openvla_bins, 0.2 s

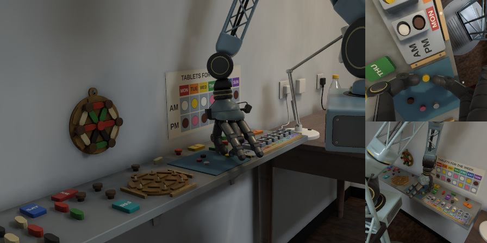R 143 105 1163, 10 99 6, 41 1 -91, 24, tips 0 -25 157, 30 124 157, 0 22 160, -30 125 157. Camera 340, -4 -98 -19

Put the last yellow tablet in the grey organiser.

128 128 128 128 128 128 30 128 131 128 128 128 128 128 124 128 128 128 128
